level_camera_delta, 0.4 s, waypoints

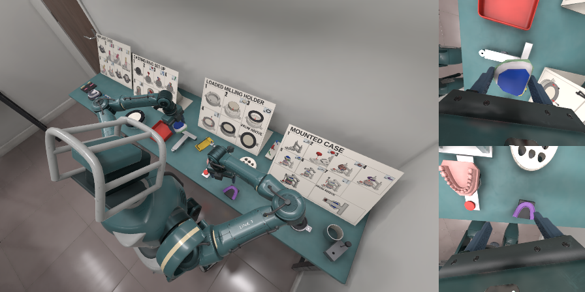R -72 833 369, 0 100 1, 95 0 -31, 90. L -315 814 676, 1 100 1, 58 -1 82, 71. Base. Camera 947, -9 83 55, 99 11 0

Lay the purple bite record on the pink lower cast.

R518517461500545501500 L500499500500500500486
